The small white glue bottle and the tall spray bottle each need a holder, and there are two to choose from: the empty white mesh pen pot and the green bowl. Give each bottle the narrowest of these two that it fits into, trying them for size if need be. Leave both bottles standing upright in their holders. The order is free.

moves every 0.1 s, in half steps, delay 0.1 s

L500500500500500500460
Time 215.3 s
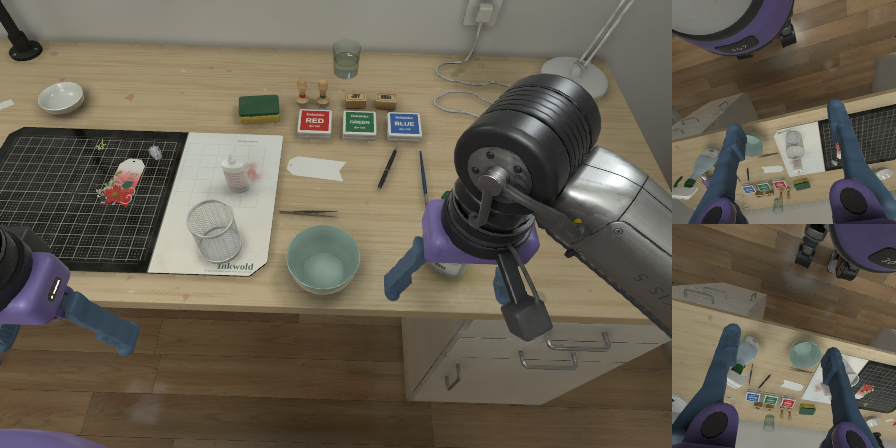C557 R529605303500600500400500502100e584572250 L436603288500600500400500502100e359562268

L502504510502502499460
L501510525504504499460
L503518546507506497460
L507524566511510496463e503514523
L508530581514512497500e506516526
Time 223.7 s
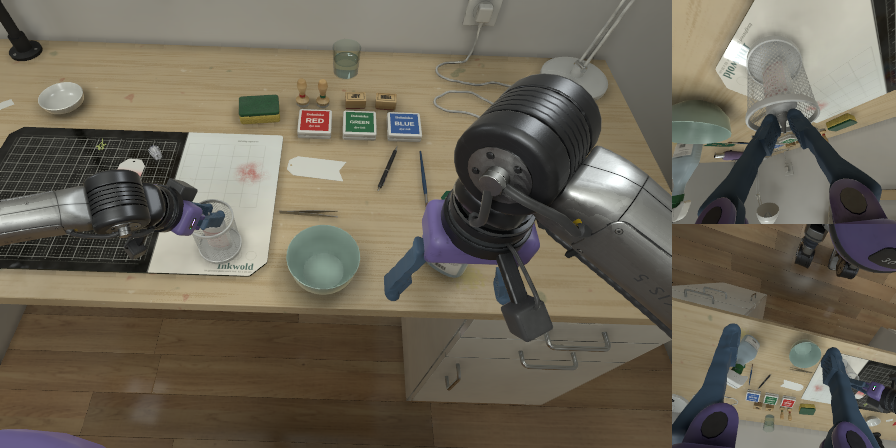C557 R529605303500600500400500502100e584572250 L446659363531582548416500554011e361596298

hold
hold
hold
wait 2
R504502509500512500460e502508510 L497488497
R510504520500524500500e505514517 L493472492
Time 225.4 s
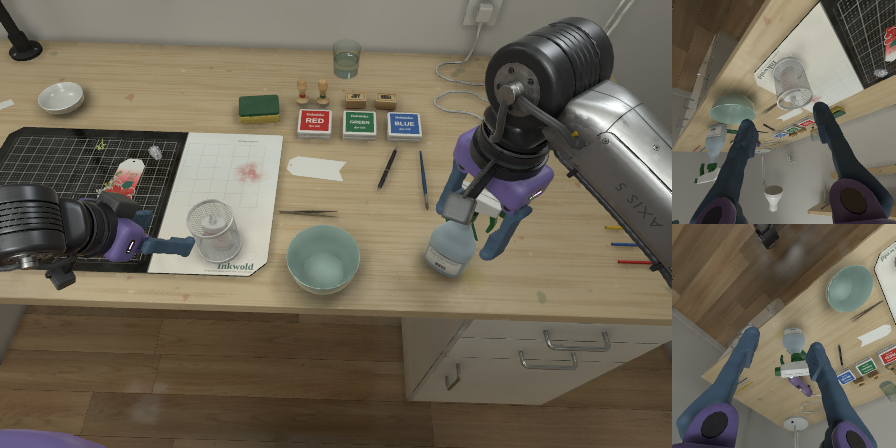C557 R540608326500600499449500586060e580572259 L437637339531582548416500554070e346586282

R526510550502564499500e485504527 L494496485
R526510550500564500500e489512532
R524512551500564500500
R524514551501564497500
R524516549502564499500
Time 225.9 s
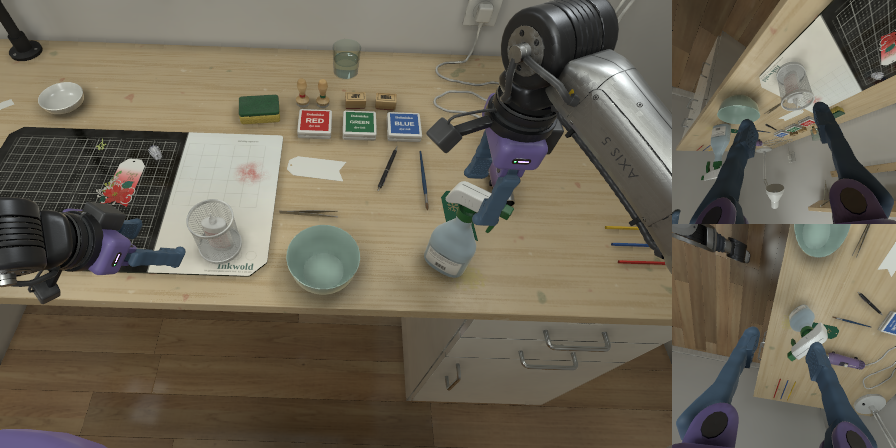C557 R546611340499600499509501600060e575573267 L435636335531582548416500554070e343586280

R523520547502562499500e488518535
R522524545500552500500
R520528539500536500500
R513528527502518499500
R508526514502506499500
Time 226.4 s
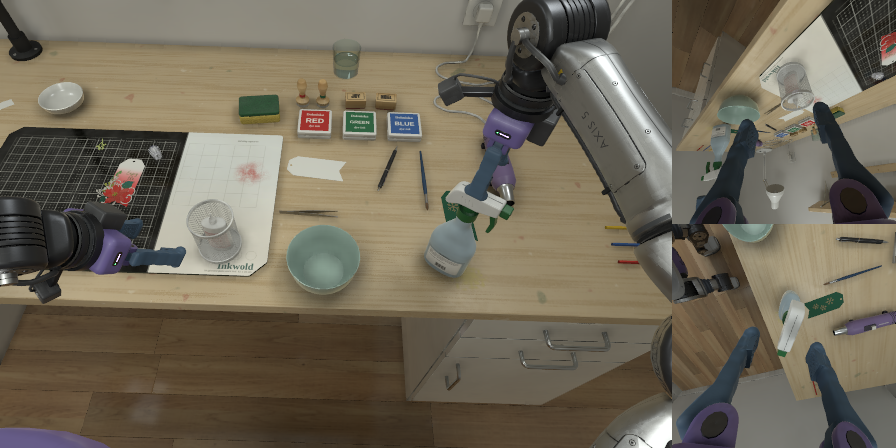C557 R552617353500600499557501582060e570577276 L435636335531582548416500554070e343586280

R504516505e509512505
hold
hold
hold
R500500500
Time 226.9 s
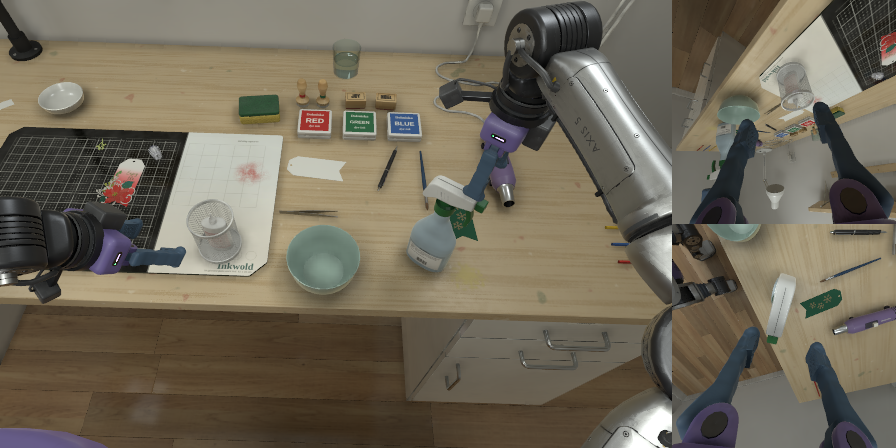C557 R553620354500600500559500581060e571579278 L435636335531582548416500554070e343586280

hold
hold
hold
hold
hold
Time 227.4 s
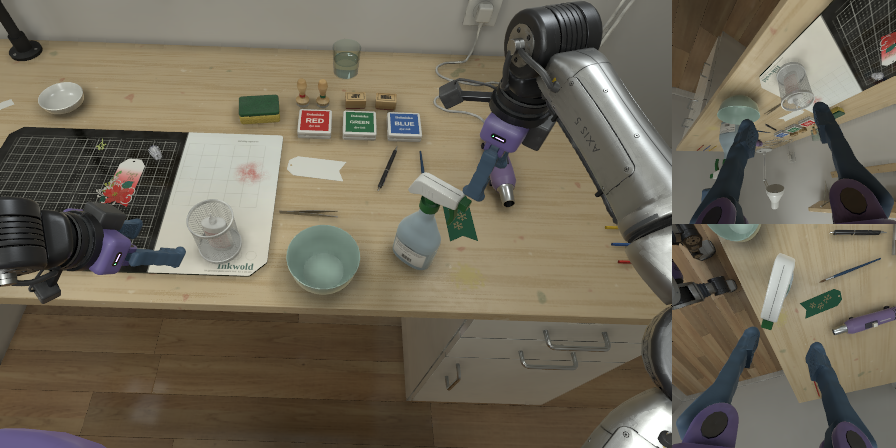C557 R553620354500600500559500581060e571579278 L435636335531582548416500554070e343586280

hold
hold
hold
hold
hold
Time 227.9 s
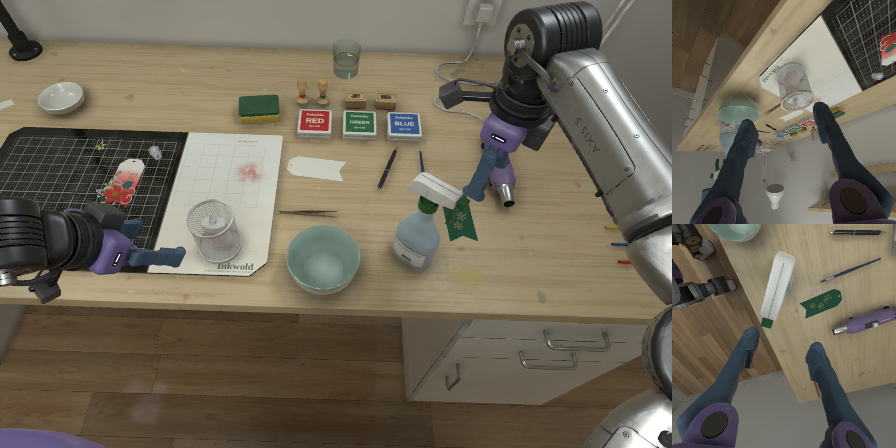C557 R553620354500600500559500581060e571579278 L435636335531582548416500554070e343586280

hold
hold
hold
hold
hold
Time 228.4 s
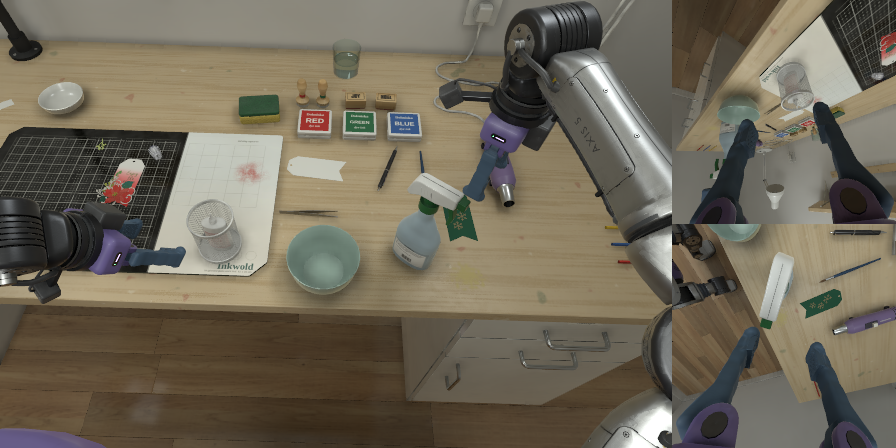C557 R553620354500600500559500581060e571579278 L435636335531582548416500554070e343586280

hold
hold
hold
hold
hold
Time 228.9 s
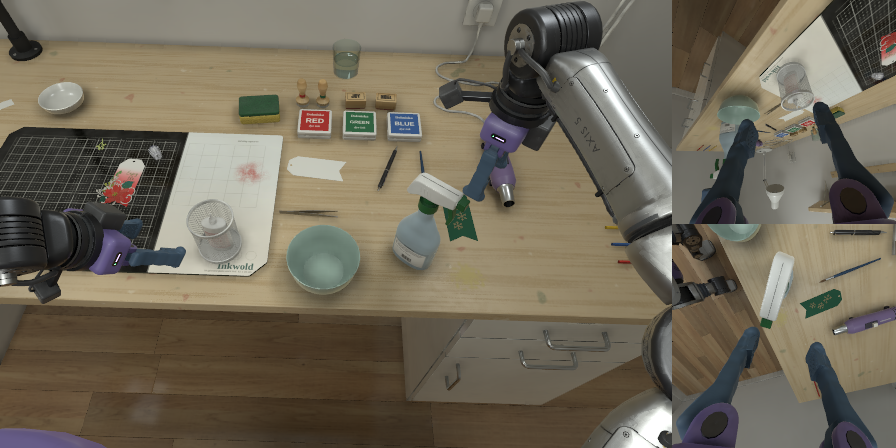C557 R553620354500600500559500581060e571579278 L435636335531582548416500554070e343586280

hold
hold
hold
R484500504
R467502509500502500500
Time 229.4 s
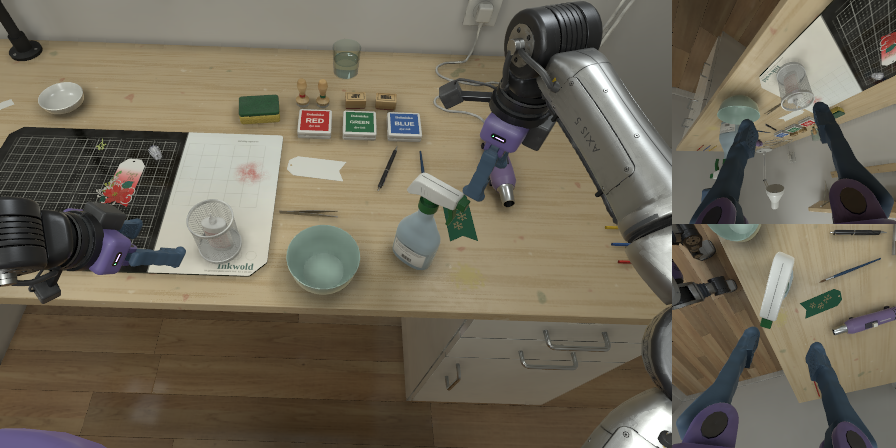C557 R553620355500600500559500581060e571579278 L435636335531582548416500554070e343586280

R452504515500506500500
R446508517500506500500
R449520514500506500500
R459532510500506500500
R475542508
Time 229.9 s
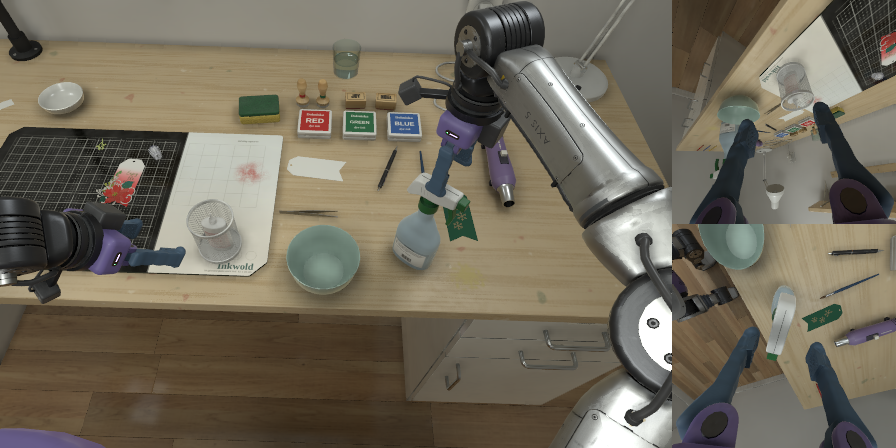C557 R539625358500600500563500578060e564579283 L435636335531582548416500554070e343586280

R491546504
R498540501
R500528500e514520503
R500516500
R502510499
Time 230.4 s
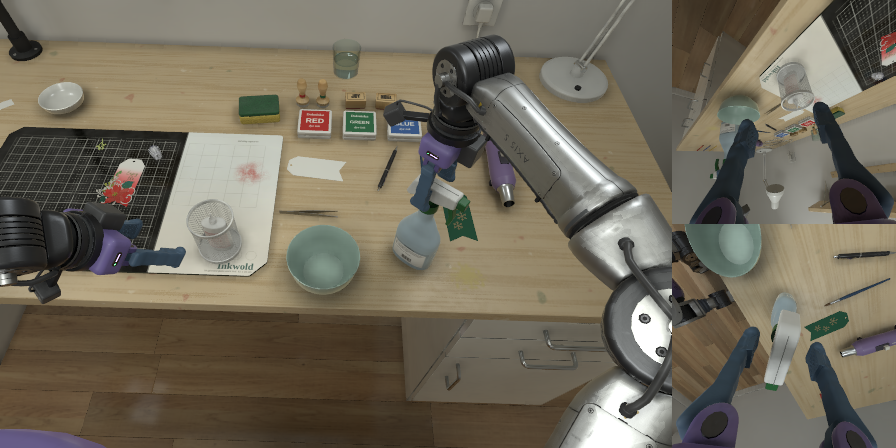C557 R538634359500600500563500577060e566583284 L435636335531582548416500554070e343586280

hold
hold
R500500500500500500460
R500500500500500500460
R500500500500500500460
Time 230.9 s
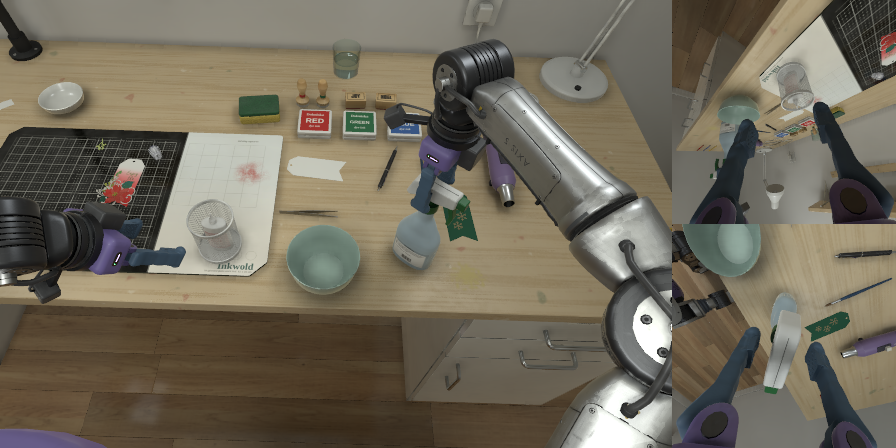C557 R538634359500600500563500577050e567584284 L435636335531582548416500554070e343586280

R500500500500500500461
hold
hold
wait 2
R500490500
R498478501
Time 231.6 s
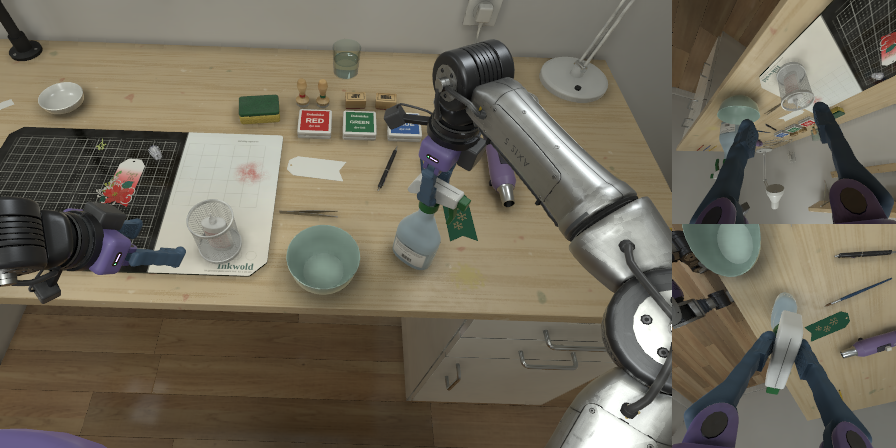C557 R538634359500600500563500577023e567584284 L435636335531582548416500554070e343586280

R493460498
R488446496
R472438494
R451440491
R435446487
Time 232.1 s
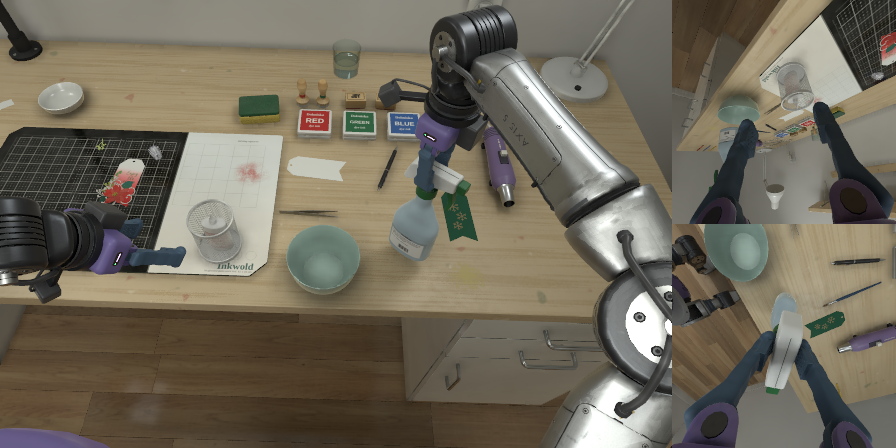C557 R533623358500600500563500577023e564581284 L435636335531582548416500554070e343586280

R427454484
R422464481
R418470483e456476502
R416476484e454478503
R418484483e457484504
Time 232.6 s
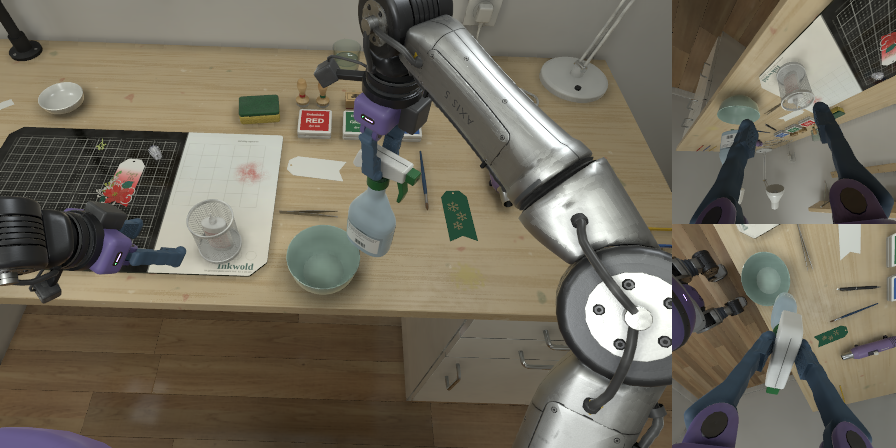C557 R512613353500600500563500577023e553574285 L435636335531582548416500554070e344586280

R427496484
R441506487
R460512490
R476512494
R490506497
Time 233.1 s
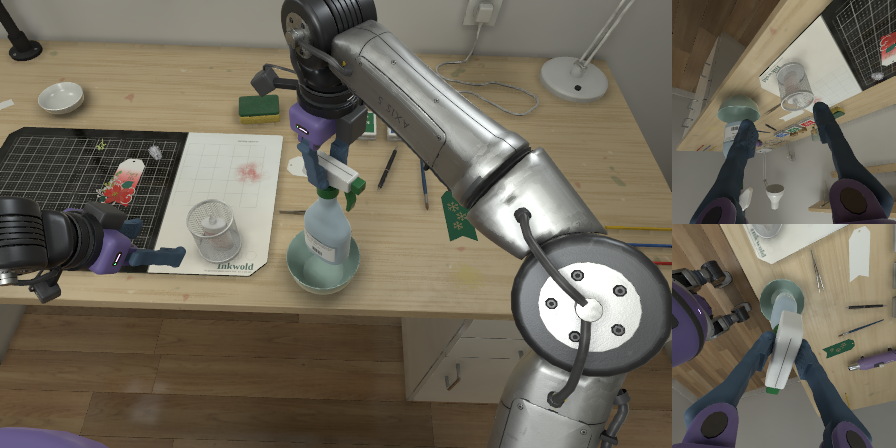C557 R496614350500600500563500577023e544572287 L435636335531582548416500554070e343586280

hold
hold
R500510500
R500526500
R500544500
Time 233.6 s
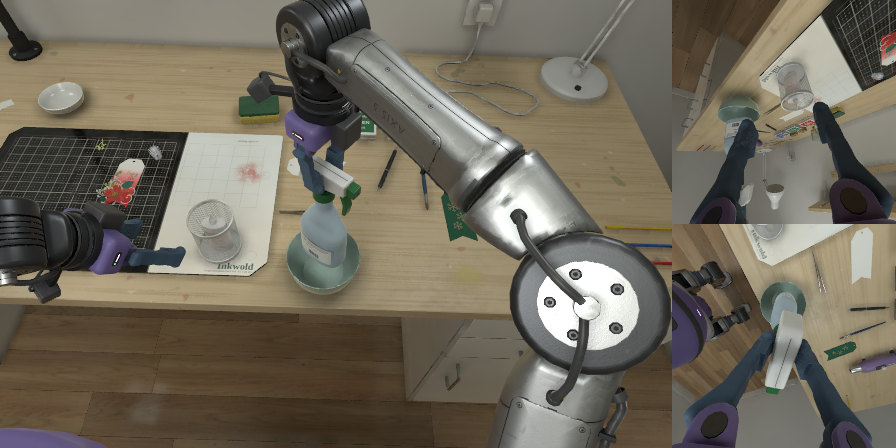C557 R495618350500600500563500577023e545573287 L435636335531582548416500554070e343586280

R501554497
R501552497
R500542500e506508504
R498530501
R499518498
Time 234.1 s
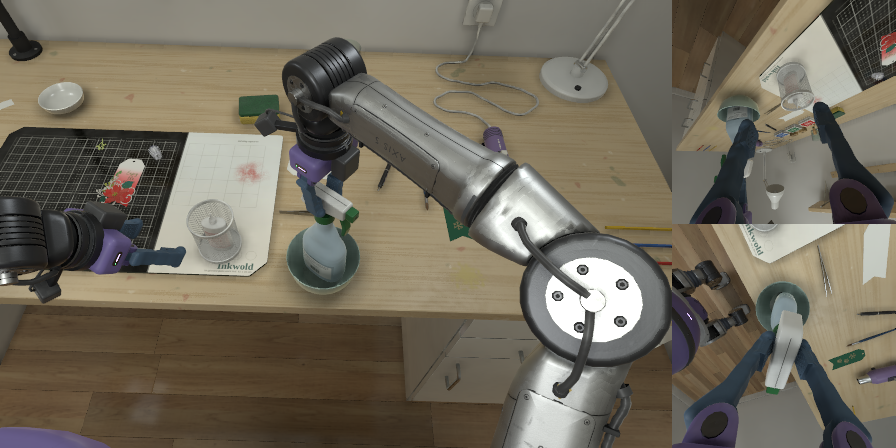C557 R495631350500600500563500577023e548577289 L435636335531582548416500554070e343586280

R501510497
R499506498
hold
hold
R500498500
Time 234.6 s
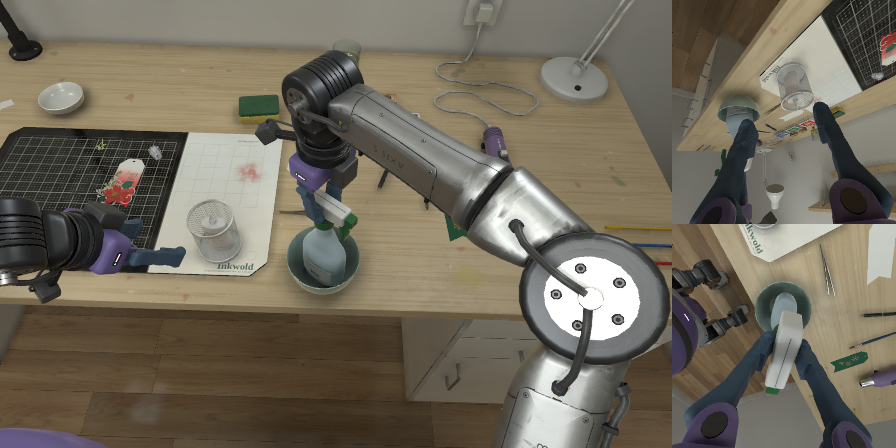C557 R495634349500600500563500577023e548577289 L435636335531582548416500554070e343586280

hold
R500500500500500500529
hold
hold
hold
R500500500
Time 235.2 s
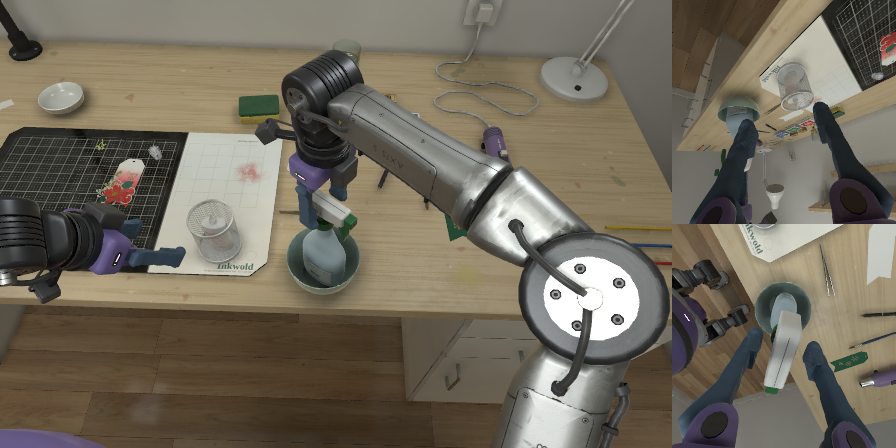C557 R495633349500600500563500577052e548577289 L435636335531582548416500554070e343586280

R500488500
R500472500
R500454500
R501440497500500500518
R503432490
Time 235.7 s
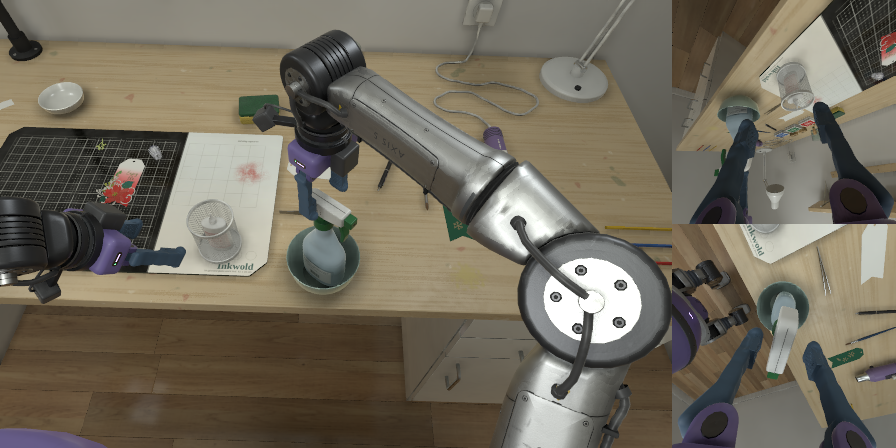C557 R495626349500600500563500577052e547576289 L435636335531582548416500554070e343586280

R504430483
R507438474e501474476
R506452467e509474473
R507468469e513482478
R506482476e511490485
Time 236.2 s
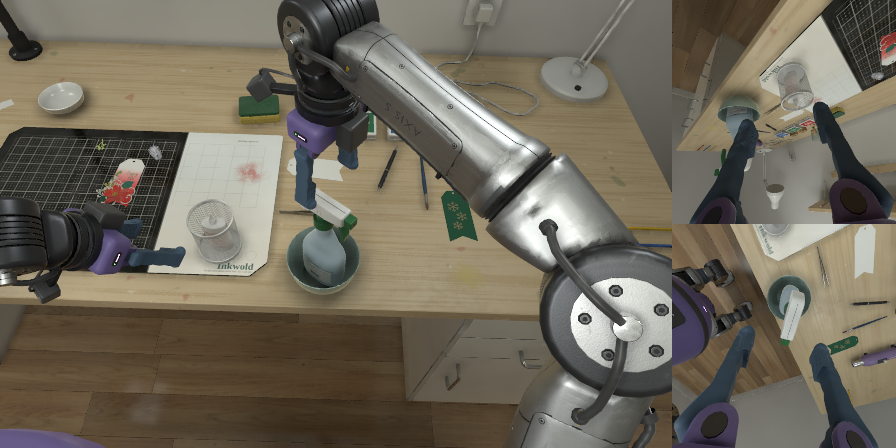C557 R497610343500600500563500577070e547569283 L435636335531582548416500554070e343586280

R502492488
hold
hold
hold
hold
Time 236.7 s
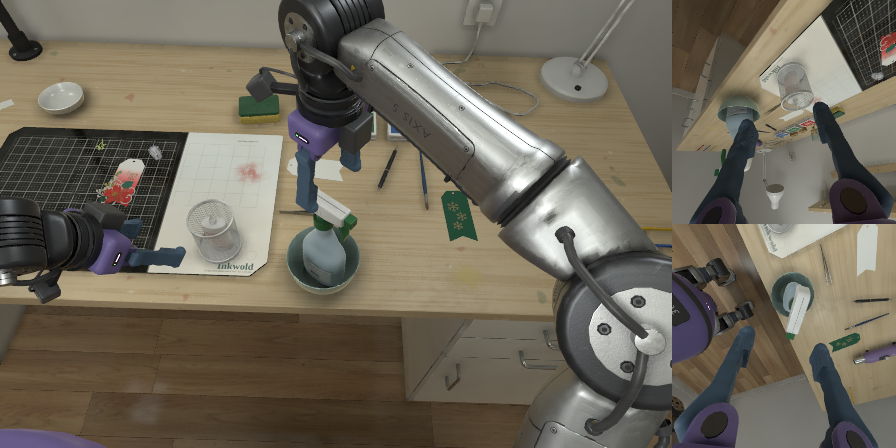C557 R497608341500600500563500577070e549568281 L435636335531582548416500554070e343586280

hold
hold
hold
hold
hold
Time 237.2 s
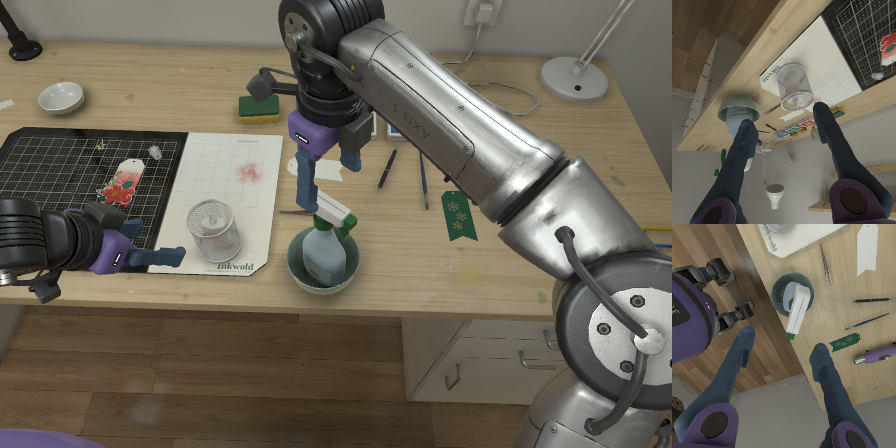C557 R497608341500600500563500577070e549568281 L435636335531582548416500554070e343586280

done
